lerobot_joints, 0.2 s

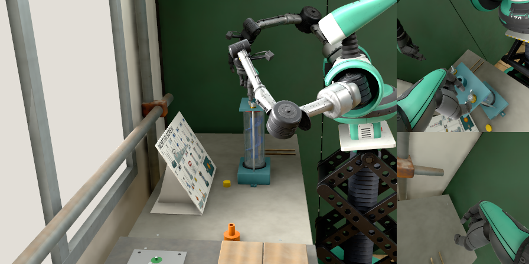R joints 148 38 -122 102 91 -92 100, 520 -202 402, 1 1 -100, 68 -73 0, 16, tips 15 25 125, 15 69 125, 6 44 74, -10 40 66, -21 39 59. L joints 78 45 -42 109 110 -96 -31, 402 106 364, 0 0 -100, 12 99 0, 17, tips 15 -24 124, 15 -69 125, 7 -44 74, -10 -40 66, -21 -39 60. Torso joints 241. Base. Camera 165 1783 795, 25 -91 -32, -97 -25 -5
{"right_j1.pos": 148.3, "right_j2.pos": 37.8, "right_j3.pos": -122.1, "right_j4.pos": 102.3, "right_j5.pos": 91.2, "right_j6.pos": -91.9, "right_j7.pos": 99.6, "right_grip.pos": 17, "right_thumb_x.pos": 15.3, "right_thumb_y.pos": 25.1, "right_thumb_z.pos": 124.6, "right_index_x.pos": 15.2, "right_index_y.pos": 68.6, "right_index_z.pos": 125.5, "right_middle_x.pos": 6.4, "right_middle_y.pos": 43.6, "right_middle_z.pos": 74.2, "right_ring_x.pos": -10.0, "right_ring_y.pos": 40.2, "right_ring_z.pos": 66.0, "right_little_x.pos": -21.0, "right_little_y.pos": 39.5, "right_little_z.pos": 59.5, "left_j1.pos": 78.2, "left_j2.pos": 45.4, "left_j3.pos": -42.3, "left_j4.pos": 109.2, "left_j5.pos": 110.0, "left_j6.pos": -95.6, "left_j7.pos": -31.2, "left_grip.pos": 18, "left_thumb_x.pos": 15.1, "left_thumb_y.pos": -24.4, "left_thumb_z.pos": 124.4, "left_index_x.pos": 14.9, "left_index_y.pos": -69.2, "left_index_z.pos": 125.2, "left_middle_x.pos": 6.6, "left_middle_y.pos": -43.9, "left_middle_z.pos": 73.9, "left_ring_x.pos": -9.7, "left_ring_y.pos": -39.9, "left_ring_z.pos": 66.0, "left_little_x.pos": -21.3, "left_little_y.pos": -38.7, "left_little_z.pos": 59.6, "t1.pos": 241.0, "forward.pos": 0.0, "left.pos": 0.0, "turn_left.pos": 0.0}

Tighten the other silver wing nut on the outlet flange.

{"right_j1.pos": 148.3, "right_j2.pos": 37.8, "right_j3.pos": -122.2, "right_j4.pos": 102.5, "right_j5.pos": 91.2, "right_j6.pos": -91.9, "right_j7.pos": 99.9, "right_grip.pos": 17, "right_thumb_x.pos": 15.6, "right_thumb_y.pos": 24.9, "right_thumb_z.pos": 124.5, "right_index_x.pos": 15.1, "right_index_y.pos": 68.3, "right_index_z.pos": 125.5, "right_middle_x.pos": 6.4, "right_middle_y.pos": 43.7, "right_middle_z.pos": 74.4, "right_ring_x.pos": -10.1, "right_ring_y.pos": 40.2, "right_ring_z.pos": 65.5, "right_little_x.pos": -20.7, "right_little_y.pos": 39.5, "right_little_z.pos": 59.7, "left_j1.pos": 78.3, "left_j2.pos": 45.4, "left_j3.pos": -42.3, "left_j4.pos": 109.2, "left_j5.pos": 110.0, "left_j6.pos": -95.6, "left_j7.pos": -31.2, "left_grip.pos": 18, "left_thumb_x.pos": 15.1, "left_thumb_y.pos": -25.4, "left_thumb_z.pos": 124.4, "left_index_x.pos": 14.7, "left_index_y.pos": -69.4, "left_index_z.pos": 125.2, "left_middle_x.pos": 6.5, "left_middle_y.pos": -43.9, "left_middle_z.pos": 73.7, "left_ring_x.pos": -9.8, "left_ring_y.pos": -40.1, "left_ring_z.pos": 65.7, "left_little_x.pos": -21.0, "left_little_y.pos": -38.8, "left_little_z.pos": 59.6, "t1.pos": 241.0, "forward.pos": 0.1, "left.pos": 0.1, "turn_left.pos": 0.0}
